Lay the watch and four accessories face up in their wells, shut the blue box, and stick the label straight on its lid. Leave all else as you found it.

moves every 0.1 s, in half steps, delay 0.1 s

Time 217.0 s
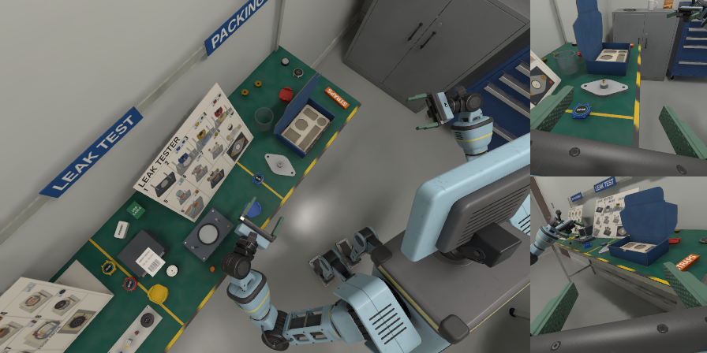C575 R658713372402510481481499598110e738739317 L519720279547525584582523447110e528744177

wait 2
R498500504502502500500
R493500509506504501500
R489498515510506499500
R484498523514508499500
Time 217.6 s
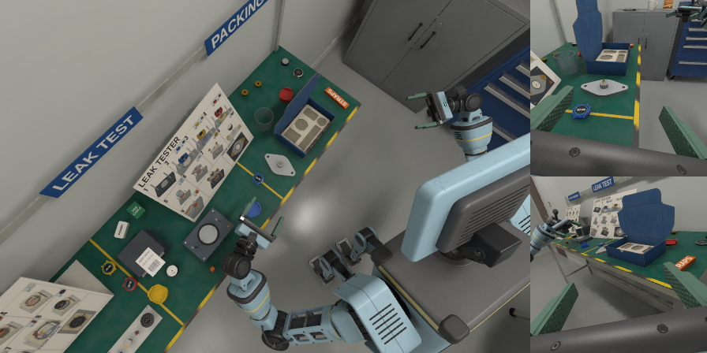C575 R657713374402511483483496598110e738739317 L519720279547525584582523447110e528744177

R482496529518512500500
R477494534522514500500
R475490540528518500500
R474486548532520499500
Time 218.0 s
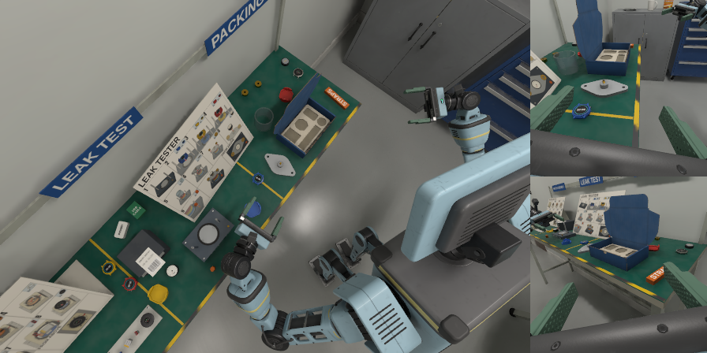C575 R653712380401513494492481598110e735739319 L519720279547525584582523447110e528744177

R472480552536522499500
R471474556540522499500
R471466560546524498500
R471456562550528498500
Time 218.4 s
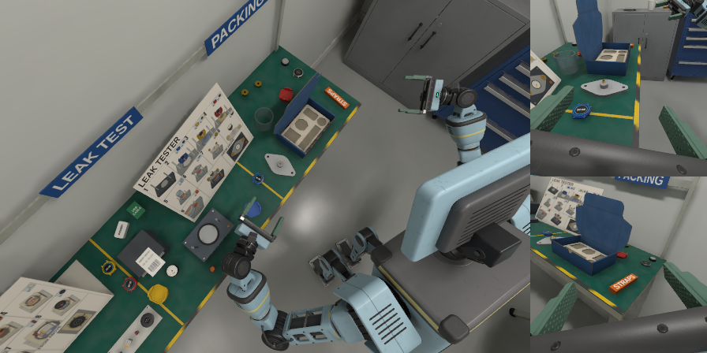C575 R647707392402512514507454588110e730738323 L519720279547525584582523447110e528744177

R471446562556528499500e476490522
R473432562562530497500
R477418558567532496500
R480406550571534496500
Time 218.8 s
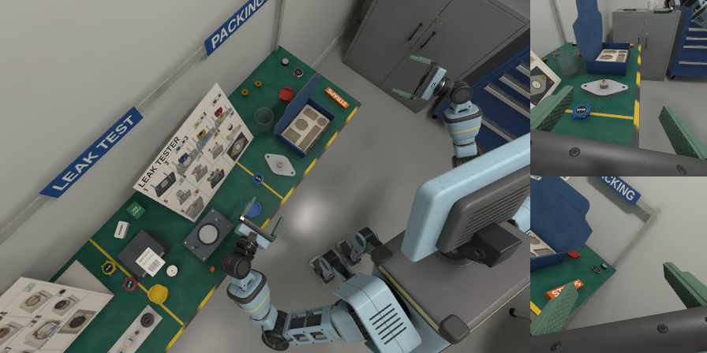C575 R640694406408502539522420556110e724736328 L519720279547525584582523447110e528744177

R483394541575534496500e468484525
R486386529577536494500e472478526
R490386519579538491500e474476524
R497394510579540487500e478478522
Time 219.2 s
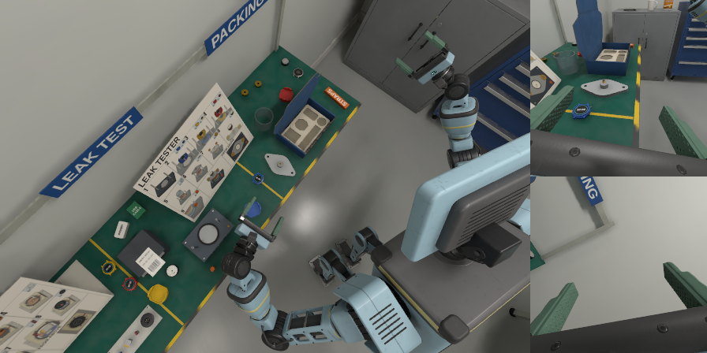C575 R637671414421478557525403497110e717732334 L519720279547525584582523447110e528744177

R501410506576542482500e485480517
R506428502574542476500e493480513
R508442499575544470500e501480510
R507454493573546466500e507482509
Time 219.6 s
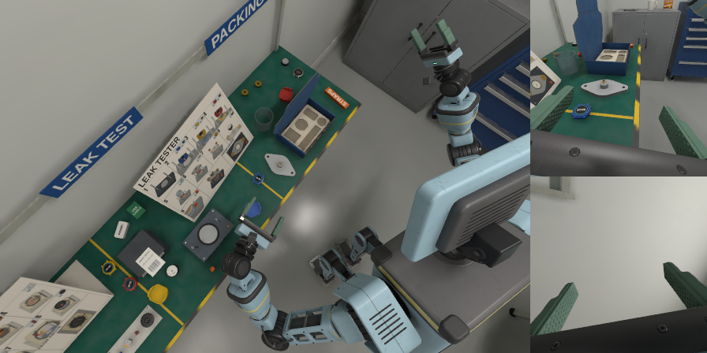C575 R637652415434455560500421439110e714727338 L519720279547525584582523447110e528744177

R499458484575546464500
R492458475580544461500
R485458465584544459500
R480462454586542459500
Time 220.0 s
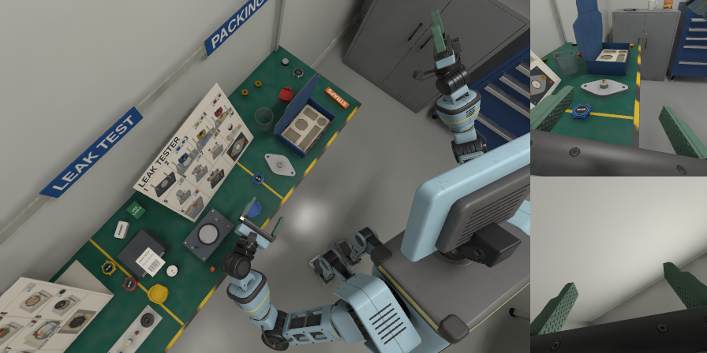C575 R637643410438439550457474414110e715723340 L519721279547525584582523447110e528744177

R472470447586540457500
R464482445586540457500
R461494445588538457500e505476506
R458508446588534457500e503478506
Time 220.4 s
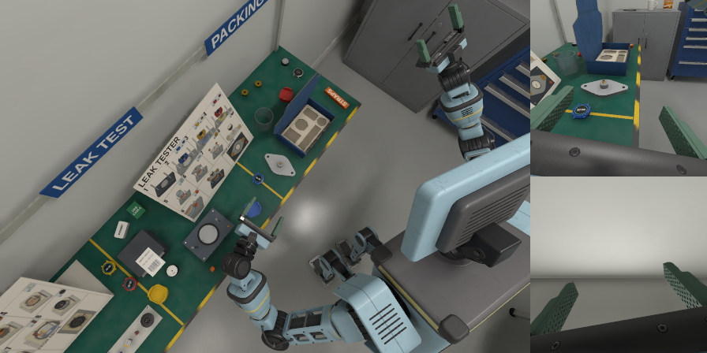C575 R630637398429435528435544438110e718716342 L519720279547525584582523447110e528744177

R458520452586530457500e507474507
R459534458584526457500e510474505
R461544463582524459500
R466554471578522458500
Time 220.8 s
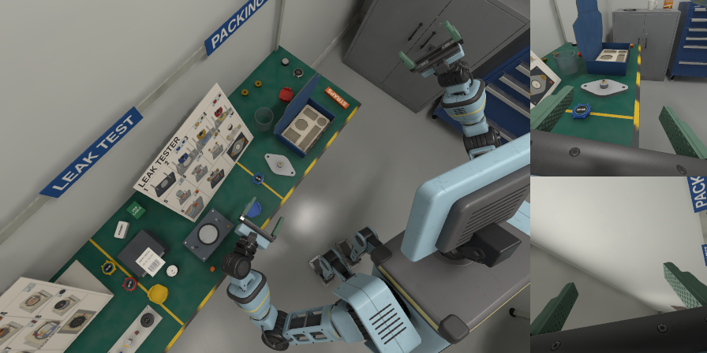C575 R621643388414450506450586497110e719711343 L519720279547525584582523447110e528744177

R469562481576518458500
R477566490574514458500
R484570499568512458500e506482502
R492572505564512459500
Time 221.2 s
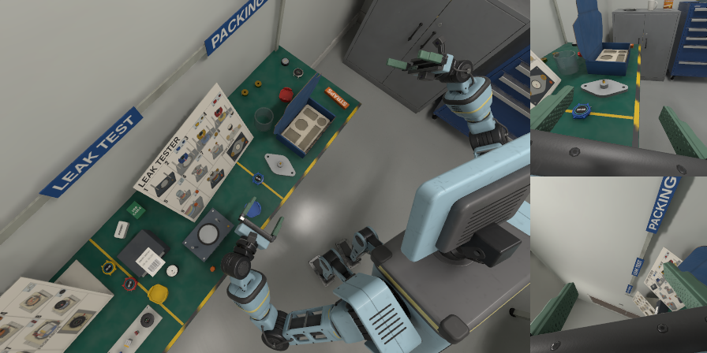C575 R615657385402479498481583553110e721706344 L519721279547525584582523447110e528744177

R497572510559508461500
R505566516555506462500
R510564521551504462500
R514560521545504464500
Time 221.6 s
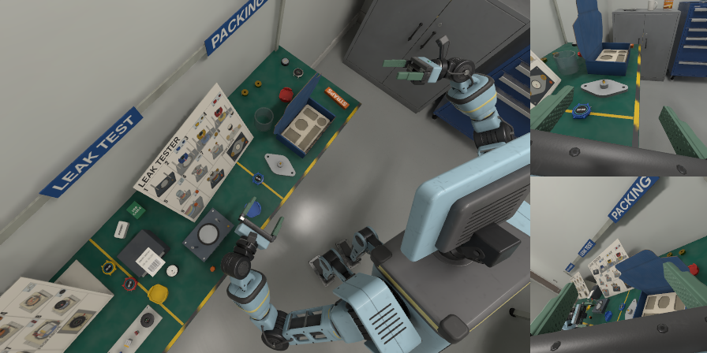C575 R615672388400509501505553585110e723702344 L519720279547525584582523447110e528744177

R516554523539504467500
R520546524535502469500
R520542524530500472500
R520536522528500474500
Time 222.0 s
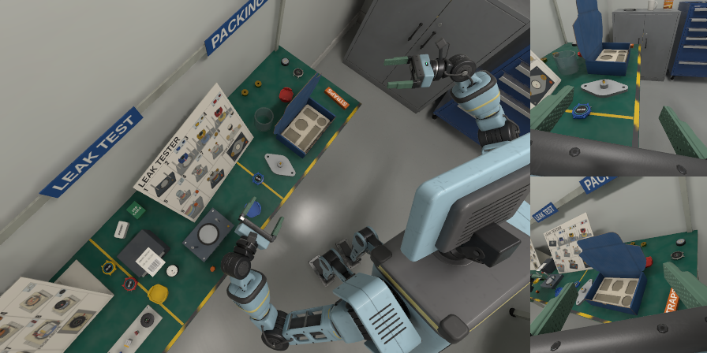C575 R619683393406532509517523596110e724699344 L519720279547525584582523447110e528744177

R518530520522502478500
R517524517518502481500
R515518513513500485500
R511514509509500491500
